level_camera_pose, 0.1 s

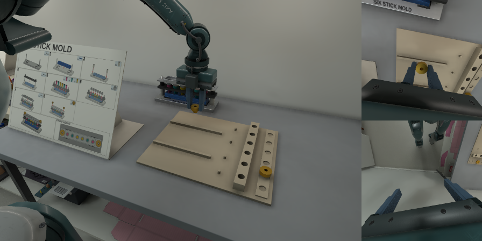R 61 -68 -116, 0 100 0, 8 0 100, 110. L 45 337 613, 0 100 0, 90 0 -44, 28. Base. Camera 425, 0 54 84, 100 0 0
R515483221500600500508500600110 L511584403500600500590500456028 B500500500

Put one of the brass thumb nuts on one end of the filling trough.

L507583410500600500596500471017
